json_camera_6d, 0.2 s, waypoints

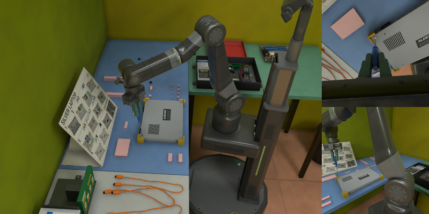R -106 24 1483, 13 81 58, 52 -55 65, 13. Base. Camera 1151, 0 -76 -65
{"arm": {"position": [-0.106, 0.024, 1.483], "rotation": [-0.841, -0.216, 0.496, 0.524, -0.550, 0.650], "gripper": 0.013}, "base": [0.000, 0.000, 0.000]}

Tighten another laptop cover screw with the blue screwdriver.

{"arm": {"position": [-0.105, 0.023, 1.486], "rotation": [-0.824, -0.244, 0.511, 0.553, -0.541, 0.634], "gripper": 0.004}, "base": [0.000, 0.000, 0.000]}
